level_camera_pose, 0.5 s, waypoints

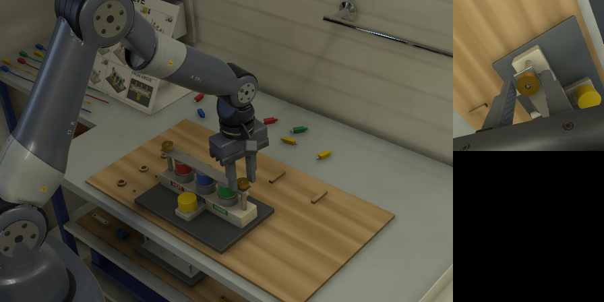R -30 876 1143, 1 100 1, -84 1 -55, 34. Base. Camera 1768, -4 57 82, 100 7 0
R492719536501600501416501445034 B500500500

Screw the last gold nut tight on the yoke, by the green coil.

R493719536501600501504501400034
